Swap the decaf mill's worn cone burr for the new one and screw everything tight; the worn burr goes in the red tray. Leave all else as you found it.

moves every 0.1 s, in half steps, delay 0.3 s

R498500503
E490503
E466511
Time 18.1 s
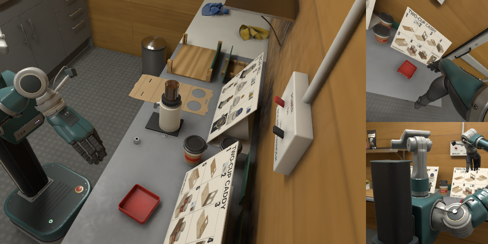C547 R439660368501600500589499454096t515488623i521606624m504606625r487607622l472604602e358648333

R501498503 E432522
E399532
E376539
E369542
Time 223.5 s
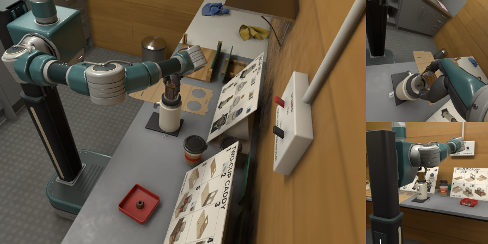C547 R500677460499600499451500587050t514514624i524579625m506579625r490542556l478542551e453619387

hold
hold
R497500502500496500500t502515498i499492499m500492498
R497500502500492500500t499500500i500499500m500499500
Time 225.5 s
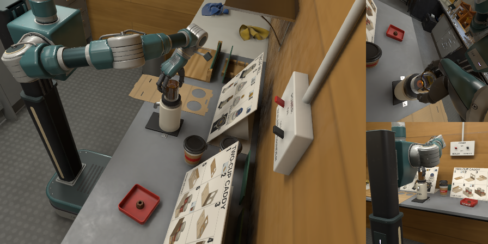C547 R500677460499600500419500441066t515506624i524587625m506588626r490540565l478539559e463615422

R498498501502386499500e475444459
R498498501500388500500
R497498502500388500500
R498500501501386502500e469496414
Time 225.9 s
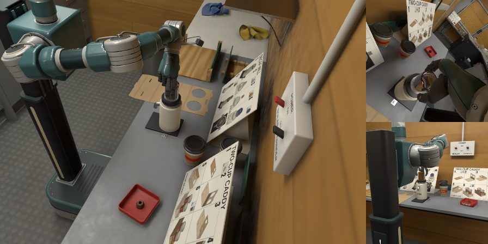C547 R500678460500600500500500400066t515506624i524587625m506588626r490540566l479539559e461613415

R498500501501386502500
R498500501503388501500
R497500502503388501500
R497500502502390499500
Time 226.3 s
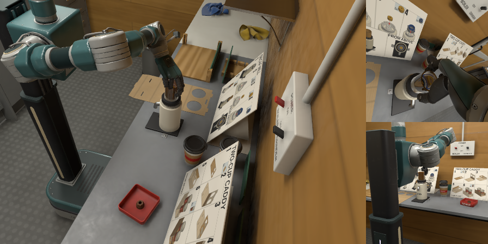C547 R500677460499600500574500433066t515506624i524587625m506588626r490540566l479539559e455606402

R499500503502408499500
R501500502503434501500
R502500503503466501500
hold
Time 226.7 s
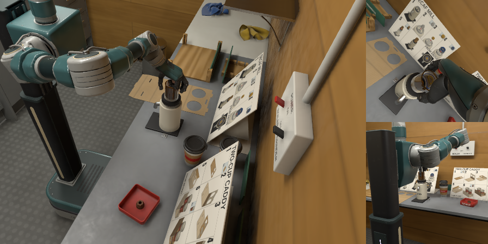C547 R500677460499600499600501499066t515506624i524587625m506588626r490540566l479539559e446610382

R499498503
R498498501500500500500
hold
hold
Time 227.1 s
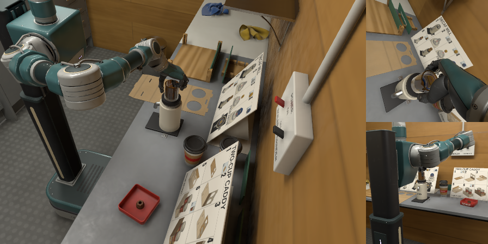C547 R500677460500600500592500538066t515506624i524587625m506588626r490540566l479539559e443613376

R499500503t500503500i500497500m500497500
R499500503500502500500t500509500i500492500m500492500
Rt500512500i500488500m500488500
R497500504500502500500t500511500i500488500m501488500
R497500504500504500500t500503500i500498500m500498499
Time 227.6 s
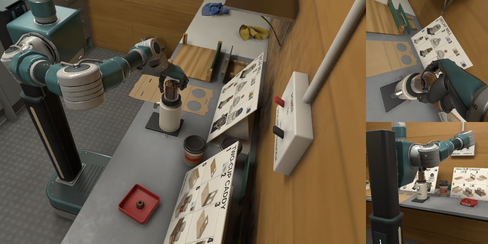C547 R500677460500600500592500539065t515507624i524587625m506587626r490540566l479539559e443613376

R497500502500508500500t501515498i499494499m500494497r500500498l500500498
R497500502500526500500t502526495i498489498m500489496r500500497
R497500504498546501500t503529494i498486498m500486496l501500497e517480531
R499500503497574499500t503529493i498483497m500483496r500500497
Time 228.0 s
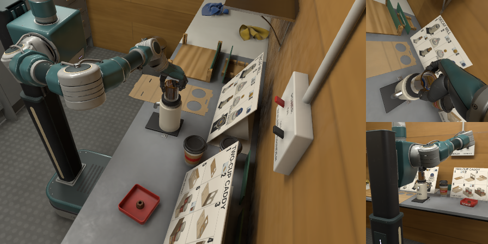C547 R500677460500600500593500537052t515512625i524579626m506580626r490540566l479539559e443613376

R499498503497598499500r500500497l501501498
R499498503499610498500l500500498
R499498503497610499500r500500497l500500498
R499498503497610499500
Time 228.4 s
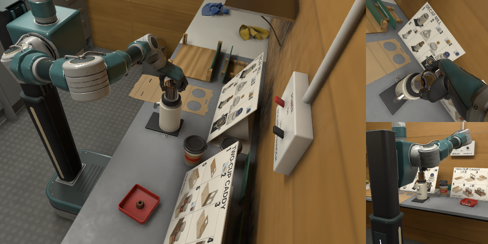C547 R500677460499600500599501514050t515515624i524580625m506580625r490540563l479539557e446609382

R499498503497612499500t503530493m500485496r500501497l500501498e536504590
R498498501498612501500e528500587
R498498501498612501500
R499496503497612499500r500501499l500501499e529558548
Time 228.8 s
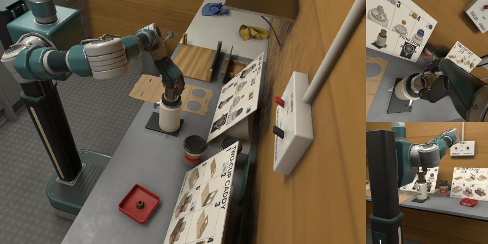C547 R500678460500600500580500440050t515514624i524579625m506579625r490540560l479540554e456607401

R498498501497610499500e525556541
R497498499498610501500e513520543
R498498501497610499500t505530493r500501499l500501499e503498539
R498498501499610498500e504504523
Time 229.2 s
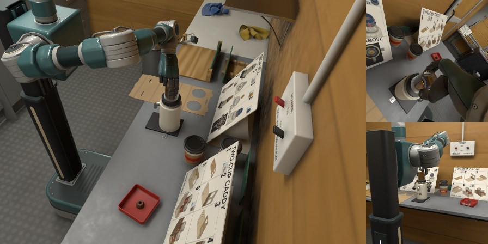C547 R500678460500600500501500400050t514514624i524579625m506580625r490541557l478541552e461612415

R498498501499610498500
R498498501500610500500e508546473
R497498499500612500500e506556449
R496498497500612500500
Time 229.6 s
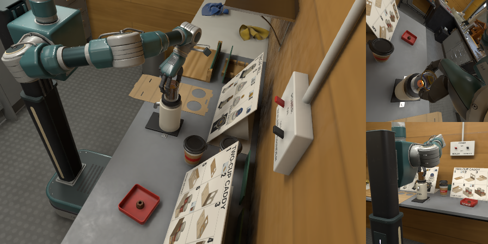C547 R500678460500600500437500423050t515514624i524579625m506579625r490542556l478542551e463615422

R497498499500610500500e486508430
R497500499500610500500
R496500500500608500500
R496498500500596500500
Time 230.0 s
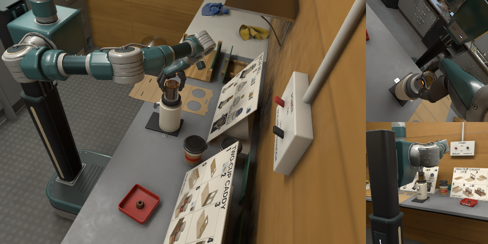C547 R500678460500600500400500493050t516514624i524579625m506579625r490542556l478542551e463623413

R497498502500580500500
R497498502500560500500
R497498502502544499500
R497498504502532499500t511530494i497485498m499484496r499501500
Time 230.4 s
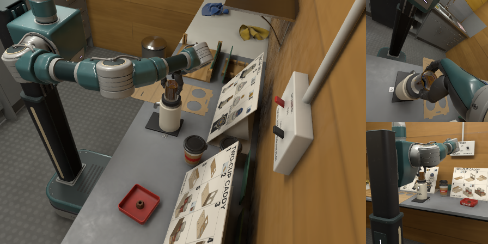C547 R500678460500600499429500571050t514514624i524579625m506579625r490542556l478542551e458621396

R500498504501524497500t515530494
R500498504499516498500t518530494m498483496
Rt520531493
hold
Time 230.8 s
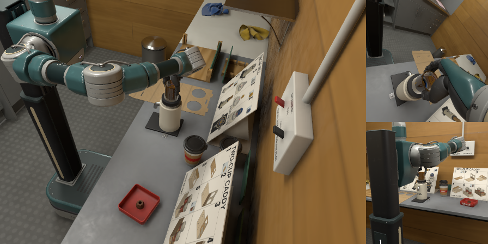C547 R500678460499600500457500590049t506515623i526577625m508580625r490542556l478542551e453619387

Rt521531493i496486497m498485496
hold
Rt522532492
Rt512516498i498493499m499492498
Rt499500500i501500500m501500500
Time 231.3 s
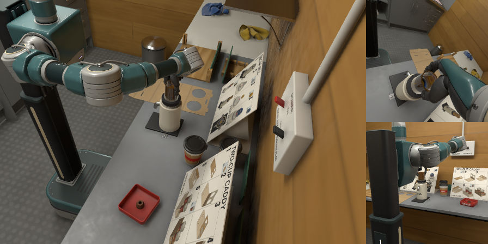C547 R500678460500600500461500592049t507514624i525578625m507579625r489543556l478542551e452619386

Rt500499500i500501500m500501500
R498500501t500499500i500502500m500502500
R498490501t501499500i500502500m500502500
R499470503t501498500i500503500m500502500
R497448504t504492500i499507500m500508500r500498503l501498502
R495430503500500500500t506489501i499512500m500512500r501497504l500499502
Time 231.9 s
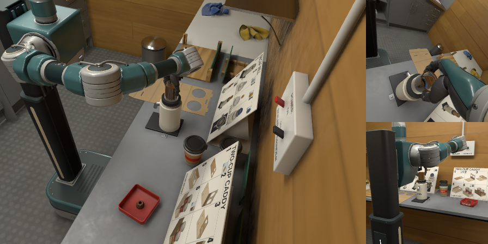C547 R500678460500600500463500593053t506512623i525580625m507581625r489543556l478542551e452618386

R477424504500492500500t506486501i499515500m500516500r500498506l500499504
R444432506500482500500t504485500i499514500m499516500l500499503
R420446508500474500500t503488499i499509500m499512500l501498505
R412456510500472500500i499507499r500500502l501499504
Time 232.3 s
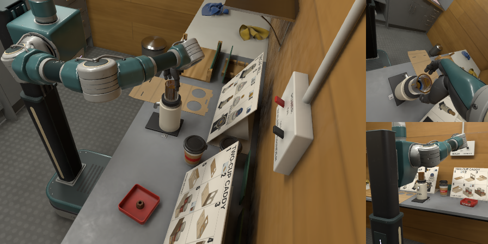C547 R500670460500600500463500593064t509507624i525585626m507587626r490541558l478541552e451614386

R422468509500474500500r500500502l501499503
R442478507501480502500r500500502
R466488505499488503500r500500502l500500501
R486494503
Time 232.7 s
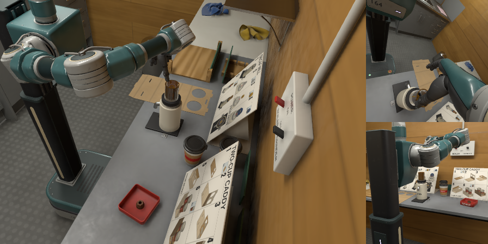C547 R485656460501600500449501586096t514489623i524604625m506606626r490540563l478539558e446608382

hold
R497500504
hold
hold
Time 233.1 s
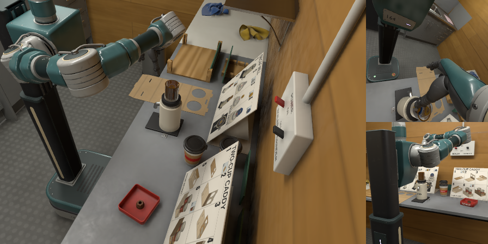C547 R477653461500600500440500580096t515488623i523604625m506606626r490540566l479539559e444606381

hold
hold
hold
hold
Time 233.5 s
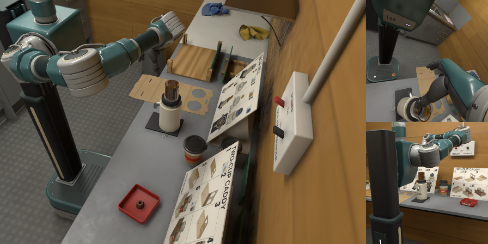C547 R477653461500600500440500580096t515488623i523604625m506606626r490540566l478539560e444606381

hold
hold
hold
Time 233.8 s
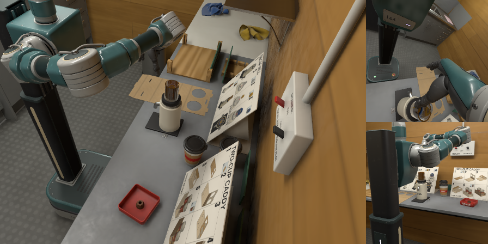C547 R477653461500600500440500580096t515488623i523604625m506606626r490540566l478539560e444606381

hold
hold
hold
hold
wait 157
done
